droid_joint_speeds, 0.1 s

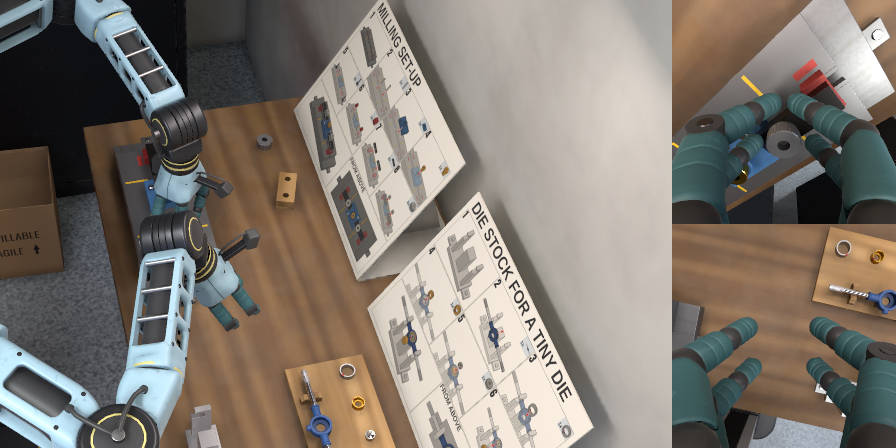R joints 82 54 -80 128 -114 83 -30, 463 -139 1036, 42 10 -90, 24 -97 0, 38, tips 19 -27 131, 19 27 131, -19 27 131, -19 -27 131. L joints 92 38 -104 108 -93 78 -61, 433 113 944, 0 0 -100, -66 -75 0, 3, tips 19 10 131, 19 -10 131, -19 -25 131, -19 26 131. Torso joints 743. Base. Camera 224 -1083 2387, 24 60 -76, 96 -28 8

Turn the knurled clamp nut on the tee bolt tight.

[0.00, 0.00, 0.00, 0.00, 0.00, 0.00, 0.00, 0.66, 0.000, 0.000, 0.000, 0.000, 0.000, 0.000, 0.000, 0.000, 0.000, 0.000, 0.000, 0.000, -0.06, 0.10, 0.04, 0.03, -0.08, 0.04, 1.96, 0.97, 0.000, 0.000, 0.000, 0.000, 0.000, 0.000, 0.000, 0.000, 0.000, 0.000, 0.000, 0.000, 0.000, 0.000, 0.000, 0.00]
